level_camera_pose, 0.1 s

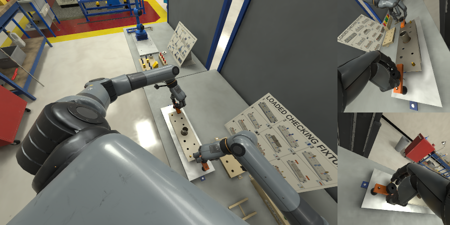R 178 625 138, 0 100 0, -100 0 -3, 42, tips 17 17 123, 26 76 125, 6 76 124, -13 40 66. L 55 633 478, 0 100 0, -76 0 65, 23, tips 16 -27 123, 26 -69 124, 6 -65 123, -14 -43 57. Base. Camera 727, 0 83 55, 100 0 0
R544656284500600500400500497042t500500500i500500500m500500500r500500500 L514658369500600500424500565023t500500500i500500500m500500500r500500500 B500500500

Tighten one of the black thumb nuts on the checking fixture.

R544657284t500499500m500499500r500500499 L514659370500600500424499565009t503475492i499515496m500508497
